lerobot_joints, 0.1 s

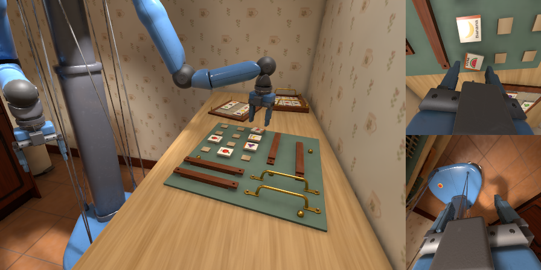R joints -4 -47 136 0 -90 4, 159 -210 836, 0 0 -100, 0 -100 0, 94. L joints 44 18 87 0 -105 -121, 416 536 865, 0 0 -100, -98 -22 0, 60. Torso joints 711. Base. Camera 945 -206 1233, -69 57 -44, 63 77 0
{"right_j1.pos": -3.9, "right_j2.pos": -46.6, "right_j3.pos": 136.3, "right_j4.pos": 0.0, "right_j5.pos": -89.7, "right_j6.pos": 3.9, "right_grip.pos": 100, "left_j1.pos": 43.6, "left_j2.pos": 18.1, "left_j3.pos": 87.0, "left_j4.pos": -0.1, "left_j5.pos": -104.9, "left_j6.pos": -121.2, "left_grip.pos": 64, "t1.pos": 710.6, "forward.pos": 0.0, "left.pos": 0.0, "turn_left.pos": 0.0}

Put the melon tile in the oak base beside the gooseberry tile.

{"right_j1.pos": -4.0, "right_j2.pos": -46.6, "right_j3.pos": 136.3, "right_j4.pos": 0.0, "right_j5.pos": -89.7, "right_j6.pos": 4.0, "right_grip.pos": 100, "left_j1.pos": 43.7, "left_j2.pos": 18.0, "left_j3.pos": 86.0, "left_j4.pos": -0.1, "left_j5.pos": -103.9, "left_j6.pos": -121.8, "left_grip.pos": 64, "t1.pos": 710.6, "forward.pos": 0.0, "left.pos": -0.1, "turn_left.pos": 0.0}
